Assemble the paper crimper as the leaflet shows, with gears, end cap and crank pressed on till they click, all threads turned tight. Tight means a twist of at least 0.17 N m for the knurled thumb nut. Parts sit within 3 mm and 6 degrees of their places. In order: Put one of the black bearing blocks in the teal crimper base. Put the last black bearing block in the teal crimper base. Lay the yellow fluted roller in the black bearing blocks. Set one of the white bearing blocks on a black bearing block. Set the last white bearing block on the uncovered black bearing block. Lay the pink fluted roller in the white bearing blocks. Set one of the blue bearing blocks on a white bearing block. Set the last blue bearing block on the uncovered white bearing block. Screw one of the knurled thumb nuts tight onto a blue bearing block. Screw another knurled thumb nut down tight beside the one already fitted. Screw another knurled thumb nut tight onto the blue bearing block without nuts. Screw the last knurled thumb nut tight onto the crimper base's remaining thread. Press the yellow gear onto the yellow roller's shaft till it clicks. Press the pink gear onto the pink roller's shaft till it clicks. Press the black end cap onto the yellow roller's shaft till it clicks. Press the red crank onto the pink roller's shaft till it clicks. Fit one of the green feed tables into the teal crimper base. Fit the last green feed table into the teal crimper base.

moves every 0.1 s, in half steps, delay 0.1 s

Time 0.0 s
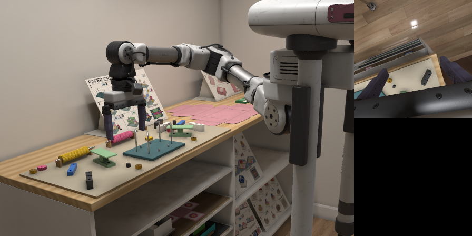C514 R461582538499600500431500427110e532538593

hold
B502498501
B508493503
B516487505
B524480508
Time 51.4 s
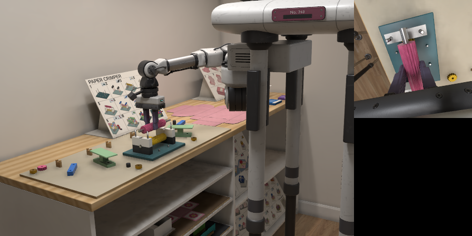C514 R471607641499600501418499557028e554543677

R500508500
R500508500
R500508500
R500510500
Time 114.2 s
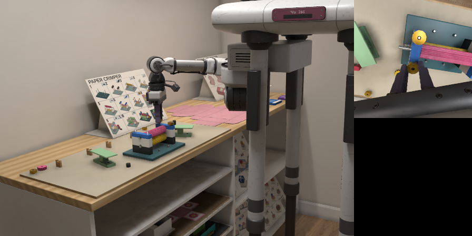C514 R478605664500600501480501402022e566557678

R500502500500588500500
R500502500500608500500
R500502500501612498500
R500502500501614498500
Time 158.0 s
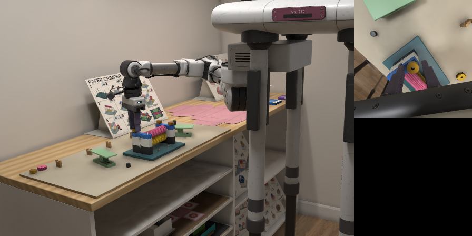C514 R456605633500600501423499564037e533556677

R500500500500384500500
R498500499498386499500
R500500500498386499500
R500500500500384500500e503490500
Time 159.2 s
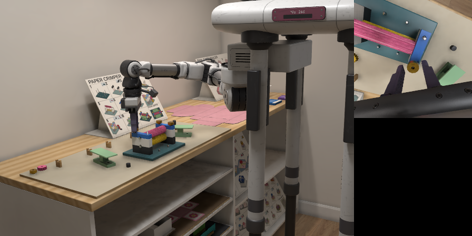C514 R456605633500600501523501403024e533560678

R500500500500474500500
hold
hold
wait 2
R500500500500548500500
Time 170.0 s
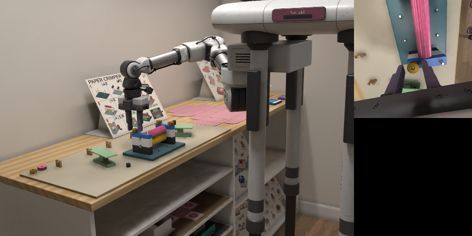C514 R456605633500600501595500468036e536536673

R500500500500382500500
R500500500500382500500e498538513
R500500500500384500500
R500502500500384500500
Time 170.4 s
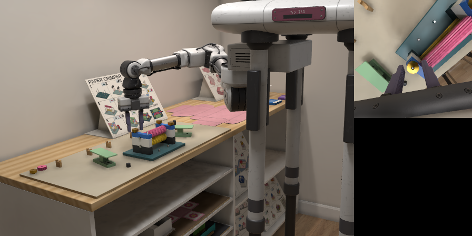C514 R456605633500600501585500552036e535544675

R500500500500382500500
R500500500500382500500
R500500500498384499500
R500500500498384499500
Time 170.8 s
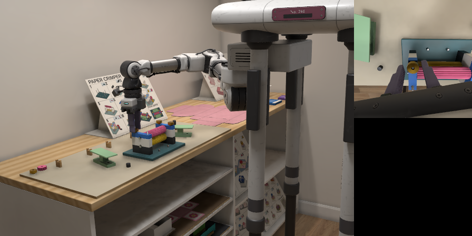C514 R456605633500600501515499599036e534549676

R500500500500384500500e497532505
R500500500500382500500
R500500500500382500500
R500500500500384500500
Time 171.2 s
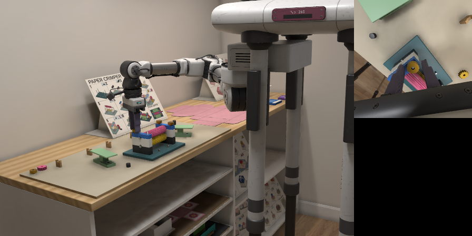C514 R456605633500600501427499568036e533555677

R500500500498384499500
R500500500498382499500
R500500500500382500500
R501500498500384500500
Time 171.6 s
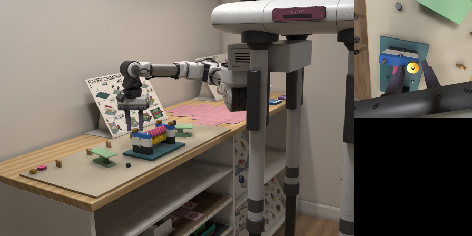C514 R456605633500600501401500488036e533559678

R500500500500384500500e500500500
R500502500498382499500e503488500
R500500500498382499500
R500500500500384500500
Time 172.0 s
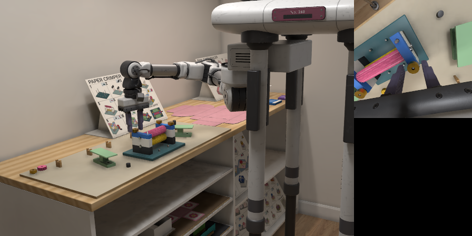C514 R456605633500600500445500416036e533559677

R500500500500384500463
R500500500500382500500
R500500500500390500500
R500500500500432500500
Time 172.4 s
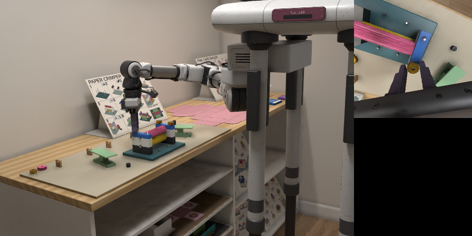C514 R456605633500600501516501401023e532562678

R500500500500476500500
R500500500500496500500
hold
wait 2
R500500500500546500500
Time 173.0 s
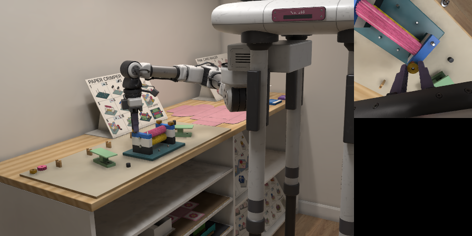C514 R456605633500600501527501404023e532563678

R500500500500594500500
R500500500500612500500
R500500500500612500500
R500500500500612500500
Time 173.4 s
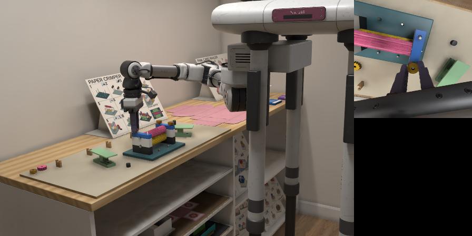C514 R456605633500600500463500407022e533559678

R500500500500612500500
R500500500500614500500
R500500500500614500500e501486498
R502500501501612498500
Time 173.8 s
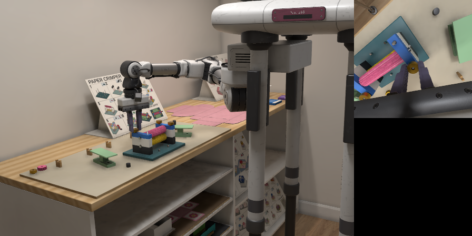C514 R456605633500600500403500475022e534555677

R502500501501612498500
R502500501501614498500
R502500501501614498500
R502502501501612498500
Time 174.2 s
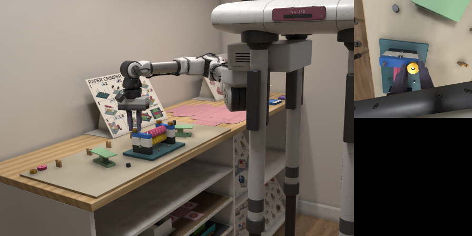C514 R456605633500600500417500555022e534550677

R502502501501612498500
R502502501501612498500
R502502501501612498500e502476494
R502502501501614498500
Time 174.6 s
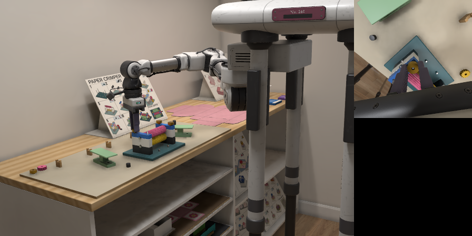C514 R456605633500600500474500597022e535545675

R502502501501614498500
R503502500501612498500
R503502500501612498500
R503502500501612498500e500490497
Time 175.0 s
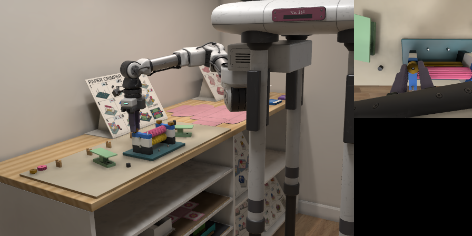C514 R456605633500600500563500578022e536538673

R503502500501614498500e496508502
R503502500501614498500
R503502500501612498500e497504500
R503502500501612498500e499506502
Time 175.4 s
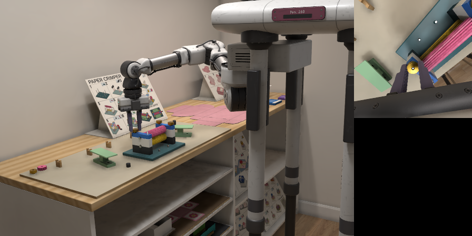C514 R456605633499600500599500515022e536538674

R501502498501608498515
R501502498501588498500
R501502498500564500500
R500502500498534499500
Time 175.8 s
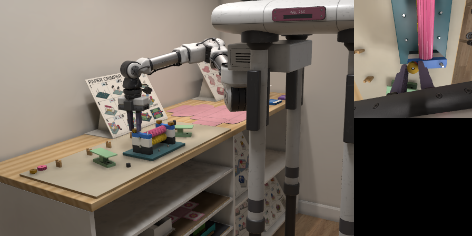C514 R456605633500600501585501447022e536534672

hold
R500500500
R500500500500500500500
hold
hold
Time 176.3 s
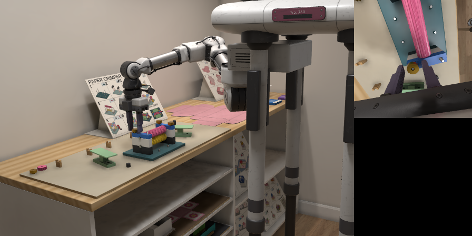C514 R456606633500600500579500439037e536534672

R500498500500452500500e500518507
R500498500500404500500
R500500500500384500500
R500500500500382500500
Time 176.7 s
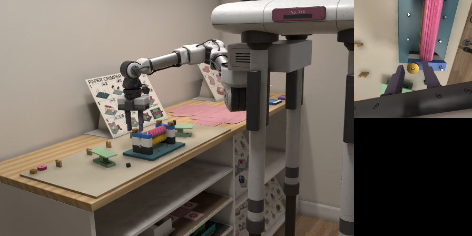C514 R456605633500600501599500490037e535539674

R498500499500382500500
R500498500500384500500e496536509
R500500500500384500500
R500500500499384502500
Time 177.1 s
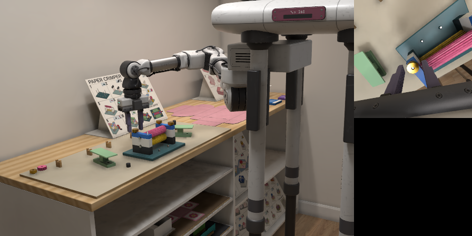C514 R456605633500600501572499570037e535546676

R500500500500382500500
R500500500500382500500
R498500499498384499500
R500500500498384499500
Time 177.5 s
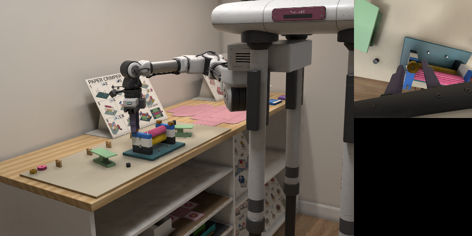C514 R456605633500600501493499600037e534552677

R500500500500384500500
R500500500500382500500
R500500500500382500500e498526503
R500502500500384500500
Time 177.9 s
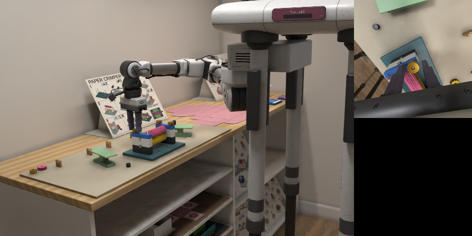C514 R456605633500600501414499550037e533557677

R500502500500384500500
R501500498498384499500
R500500500498382499500
R500500500500382500500e498494499
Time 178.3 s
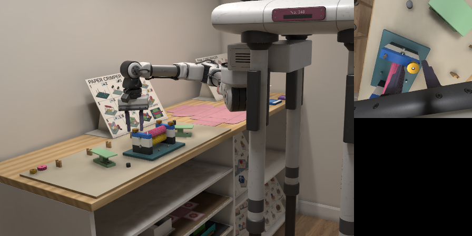C514 R456605633500600500406500466037e533561678

R500500500500384500500e503484500
R500500500500384500500
R500500500500384500500
R500500500500382500463
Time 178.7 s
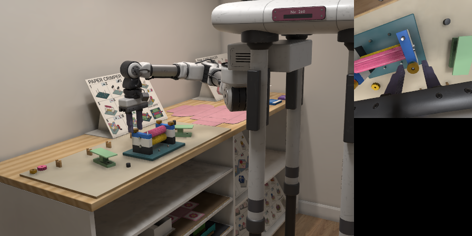C514 R456605633500600501464501407037e533560678

R500500500498382499500
R500500500498392499500
R500500500500432500500
hold
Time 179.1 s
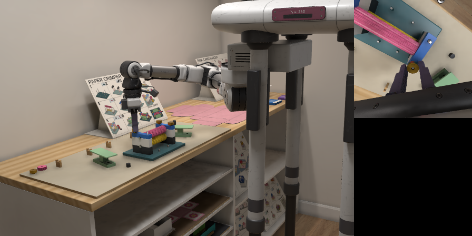C514 R456605633500600500526500404022e532563678

R500500500500496500500
hold
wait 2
R500500500500546500500
R500500500500592500500
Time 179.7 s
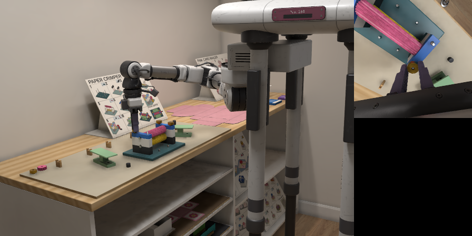C514 R456605633500600500514500401022e532562678

R500500500502610501500
R500500500502610501500
R500500500500612500500
R500500500500612500500e501486498
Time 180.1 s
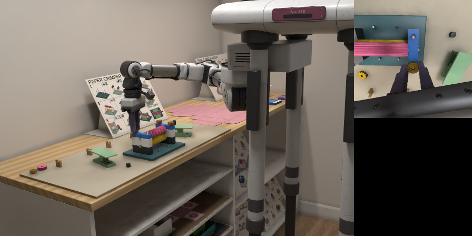C514 R456605633500600500446500416022e533558678

R500500500501612498500
R500500500501610498500
R500500500500610500500
R500500500502612501500
